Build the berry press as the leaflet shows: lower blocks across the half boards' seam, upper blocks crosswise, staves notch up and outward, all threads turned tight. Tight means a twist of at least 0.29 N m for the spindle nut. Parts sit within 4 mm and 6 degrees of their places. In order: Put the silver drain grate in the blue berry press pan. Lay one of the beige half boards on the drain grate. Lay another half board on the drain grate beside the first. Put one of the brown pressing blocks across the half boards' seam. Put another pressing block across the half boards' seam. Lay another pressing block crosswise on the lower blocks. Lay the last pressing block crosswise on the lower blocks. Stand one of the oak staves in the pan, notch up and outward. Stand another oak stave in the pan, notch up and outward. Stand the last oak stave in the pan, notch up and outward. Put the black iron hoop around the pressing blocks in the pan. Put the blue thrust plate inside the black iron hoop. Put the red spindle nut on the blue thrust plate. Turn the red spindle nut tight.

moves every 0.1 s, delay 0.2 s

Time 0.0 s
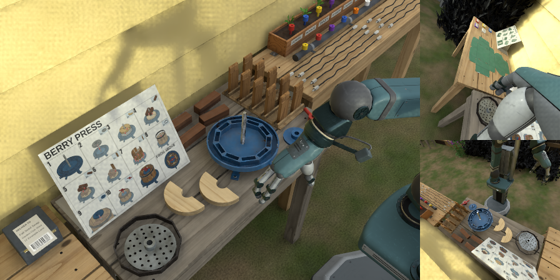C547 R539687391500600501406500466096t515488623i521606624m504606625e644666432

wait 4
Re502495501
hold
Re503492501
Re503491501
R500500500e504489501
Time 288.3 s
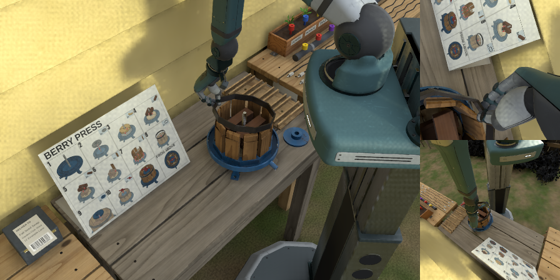C547 R502733512539592507411536527000t517538625i523553625m508552623e520587493

Rt499532484i497488495m496489494
hold
R501499502t500532484m499488493
R502499502i499485494m503488493
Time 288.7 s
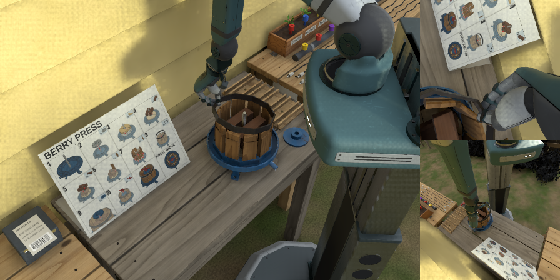C547 R502733512539592507411535527000t516538624i521554625m504552622e520587493

hold
hold
hold
hold
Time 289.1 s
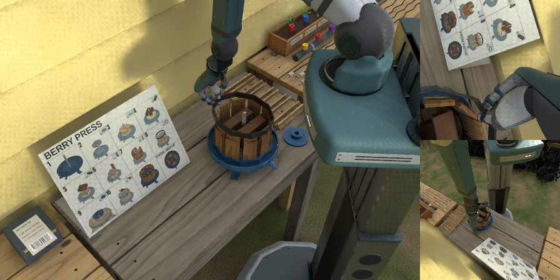C547 R502733512539592507411535527000t516538625i520554625m504551622e520587493

Rt499532484m500489494
hold
hold
Ri500488495m497490495
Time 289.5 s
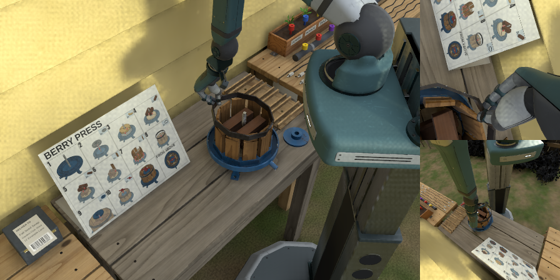C547 R502733512539592508411535527000t517537625i520553625m507551622e520587493

hold
hold
Rt498532484i500486494m500489494
hold
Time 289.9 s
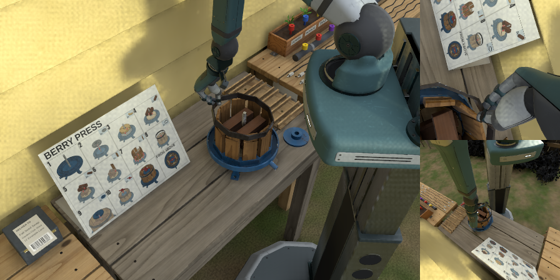C547 R502733512539592507411535527000t517538625i520554625m504551622e520587493

R500499500500498499500
R500500499500496498500
R500501498500493497500
R500502498500491496500
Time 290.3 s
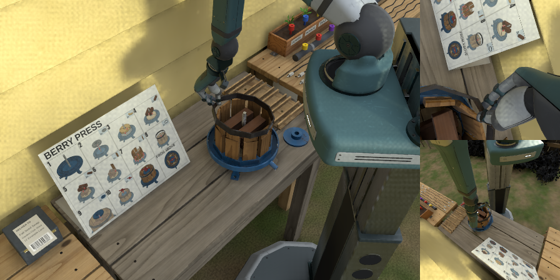C547 R502733512539592509410536526000t517538625i522554625m504550622e520587493

R500502498500489495500
R501503498500488495500
R501504497500489496500
R501504497501490496500t497532484
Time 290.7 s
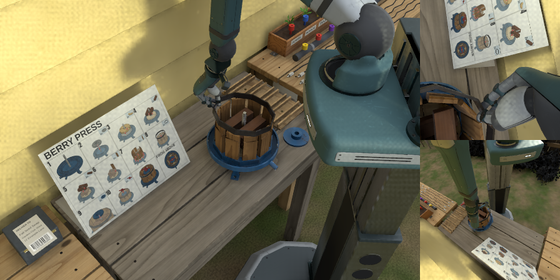C547 R502734511542590515409540514000t517537625i522554625m504550622e518588492

R501504498501490496500
R501504499500491496500
R501504499500492497500
R501504499500493497500
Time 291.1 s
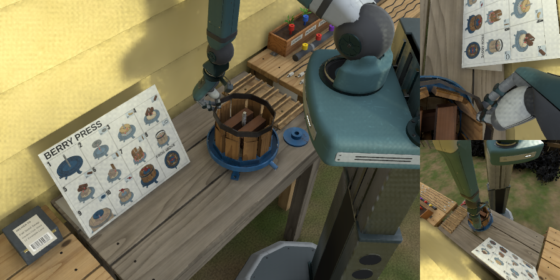C547 R502736510543588522410543501000t518538625i522555626m504549621e517590491

R501504499500493497500t494532484m501492496
R501503500500494497500
R501502500500496498500
R501501500500496498500
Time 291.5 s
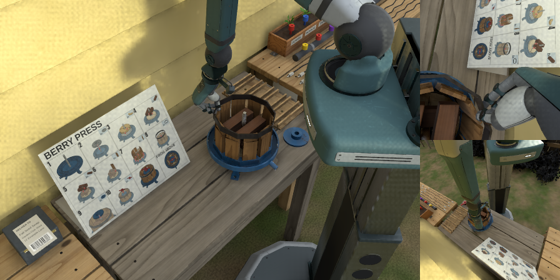C547 R502738509543586527412546492000t519538625i522555626m505548621e515592491

R502501500t492532484i498484493m500493496
R501501500500497498500
R501501500
hold
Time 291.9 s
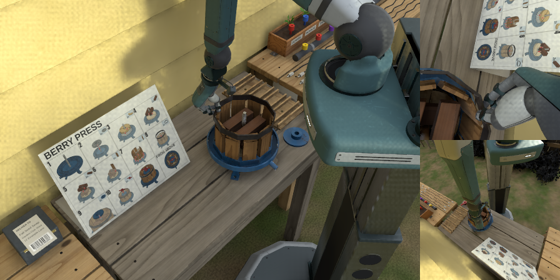C547 R502739509543586529413547489000t519539625i521556626m505548621e515592491

hold
R502499500500498499500
R502499500501497499500t491531484i499483493
R501499500501496499500
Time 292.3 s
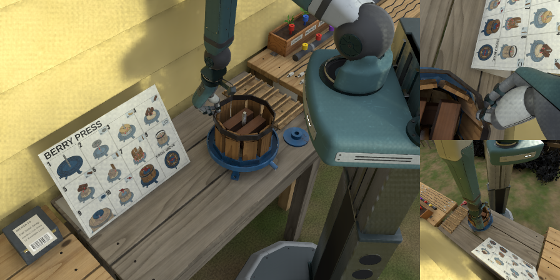C547 R502739509542585530413548487000t519539625i521556626m505548621e515592491

R501499501501495499500
R502499501502495499500t490531483m500494496
R502499501502495500500
R501499501501496499500
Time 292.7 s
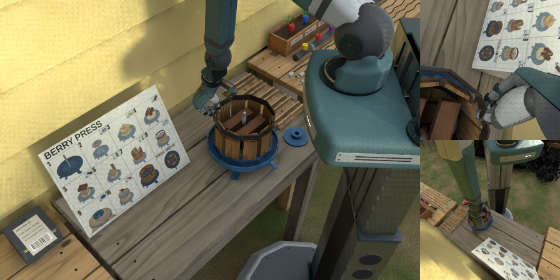C547 R502739509540585534414548483000t519539625i523556626m505548621e515592491

R501499501501497499500t490532483i497486494
R501499501501497499500
hold
R502499502501499499500
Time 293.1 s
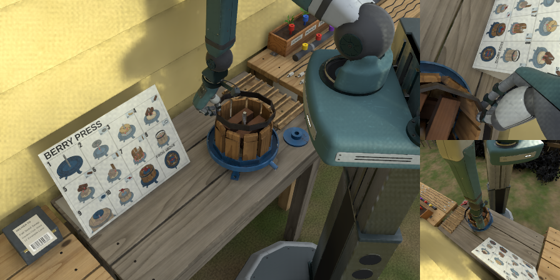C547 R502739509538584538415548479001t514537625i522554625m505551622e514592490

Rm500489494
hold
Rt498533484m502487493
Rm504486492
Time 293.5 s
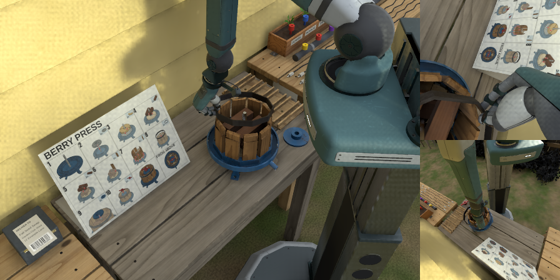C547 R501739509537584539415548479001t511537624i522554625m502551622e514592490

hold
hold
Rt500533484m503487493
R503499503
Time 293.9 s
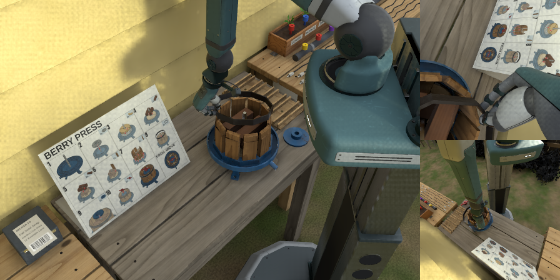C547 R502739509537584539415548479001t511537625i522553625m503552622e514592490

R503499504
hold
hold
hold
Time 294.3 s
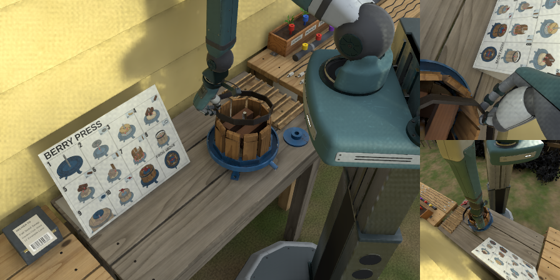C547 R502739510538584539415548479001t511536625i522553625m502551622e515592491

Rt501534483m503487492
hold
R503498500502499500500
R504496497503498501500t508528487i498483492m500495499
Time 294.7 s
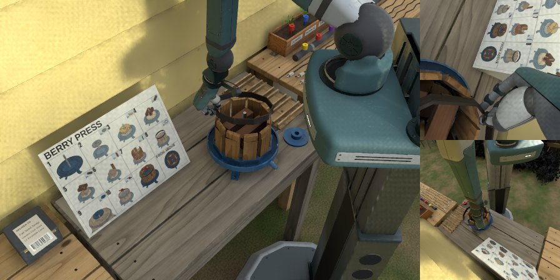C547 R502739510537584539415548479000t510541623i522552625m505550622e515592491

R505497494503497503500t508523489i499489494
R505497492503497503500t508524488i499489494
R503498494502498502500t508524488m500492497
hold
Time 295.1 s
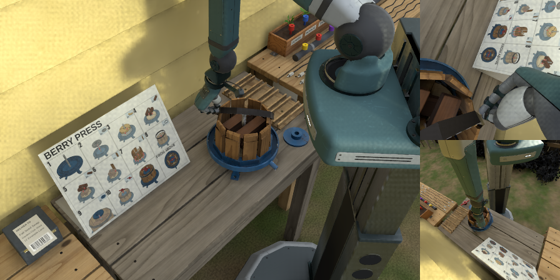C547 R503738508534584543414546478000t509544622i518546622m505553624e515591490

hold
Rt508522489i501491495
Rt507514494i502496498m500495498
Rt505506498i503501501m499498500
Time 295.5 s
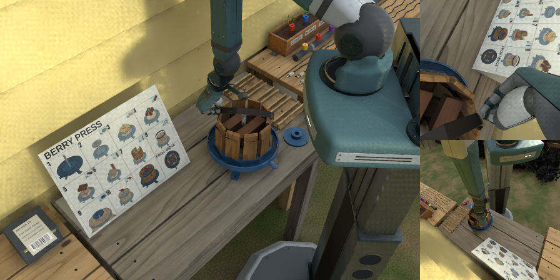C547 R503737507532584545414545477000t510545622i519546622m505553624e514591490

Rt504498500i503506503m499501501
Rt503496500i501507502m499502501
Rm500501501
Rt502500500i500501500m500499500
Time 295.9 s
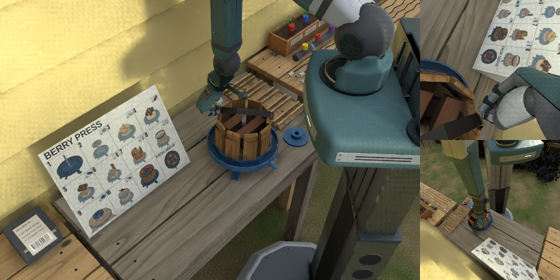C547 R503737507532584544414545477000t512544622i522550624m504554625e514591490

Rt502512496i499492497m501495498
Rt500498502i500498501m500497500
Rm500498501
Rt500497502
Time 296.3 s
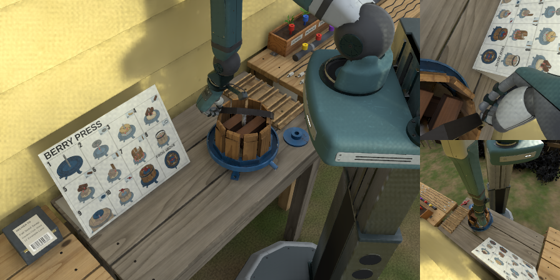C547 R503737507532584544414545477000t514544622i522551624m504552625e514591490

Rt501501501
Rt502508497i499493497m501496498
Rt503519491i498485493m501492495
Ri498486494
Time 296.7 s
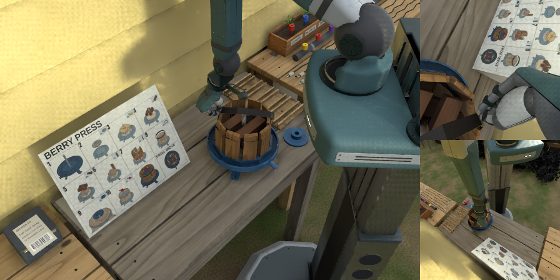C547 R503737507532584544414545477000t514542624i522551626m504551626e514591490

Rt501508497i496495498m500496498
R498495499500499500500t501498501i497503502m500499500
R494488497500498500500t501496501i497504501m500499500
R493481495498501500500m500499500
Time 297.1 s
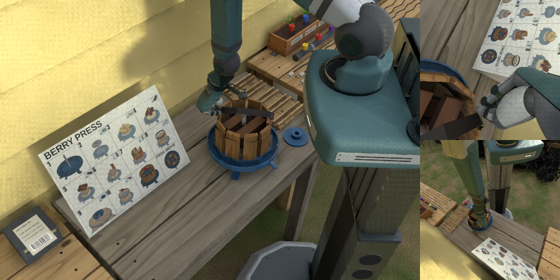C547 R503737507532584544414545477000t514546622i524546624m504550625e515590489

R494477496496507500500t501498500i500501500
R500478498493516499500
R507482502489526498500
R512487505488532497500
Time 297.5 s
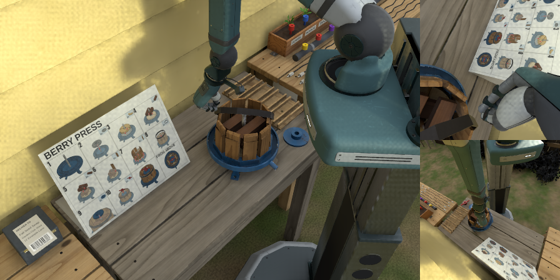C547 R501729505535585540413545481000t513543622i522549625m504550625e517582486

R515490507488534497500
R517492507489535496500
R517493507490535496500
R518494507490535495500
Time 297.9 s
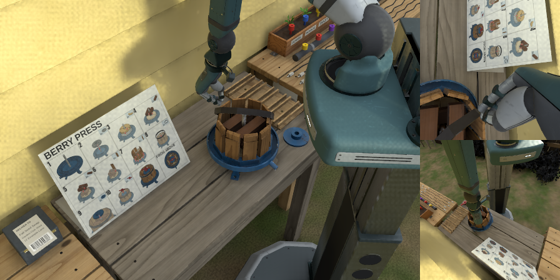C547 R508723506550587501415549518000t513542622i522550625m504550625e522578489

R519494507491536495500
R519495507492536495500
R519495506492535494500
R519495506493535493500t501500500
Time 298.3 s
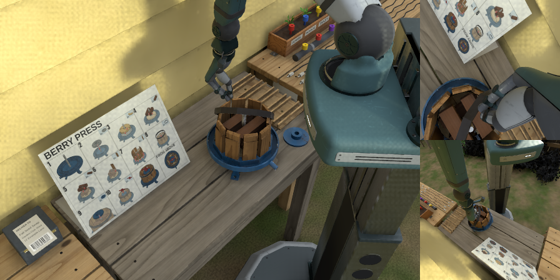C547 R515721507546581464437558550000t513542622i522550625m504550625e529577494

R519495505493535493500
R520495505494535492500
R519495504494534492500
R516496503495529493500
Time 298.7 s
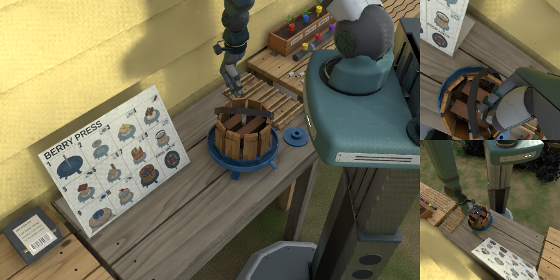C547 R522719508531573439469568566000t513542622i523550625m504550625e535577499

R511497502497520495500
R505498500498511497500
R501499499499505498500i500499500
hold
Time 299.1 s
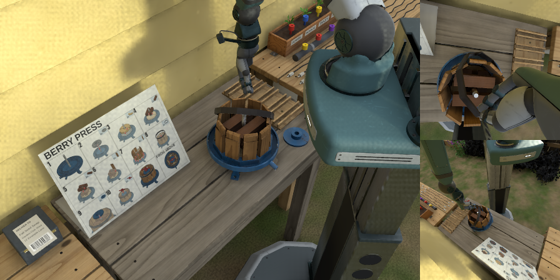C547 R528717509512567427500574568000t513542622i523550625m504550625e540577502

hold
Rt501501500
hold
hold
R499500499
